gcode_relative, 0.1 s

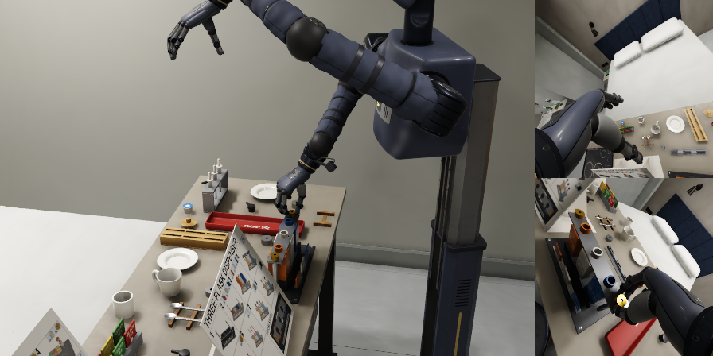R 334 -196 140, 0 0 -100, 96 27 0, 18, tips 17 30 125, 24 63 126, 6 63 125, -10 40 66, -21 39 59. L 591 -109 676, 0 0 -100, -100 0 0, 96, tips 15 12 123, 21 -106 124, 4 -106 125, -13 -107 122, -28 -104 102. Base. Camera 624 1643 1183, -11 -89 -45, -99 13 -2

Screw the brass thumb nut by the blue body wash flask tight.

T1 G91 G1 X0.0 Y0.0 Z0.0 A0.0 B0.0 C0.0 S0.3
T1 M100 (thumb) 0.3 5.1 -2.9
T1 M100 (index) -0.4 -3.1 -0.9
T1 M100 (middle) -0.5 -2.6 -1.5
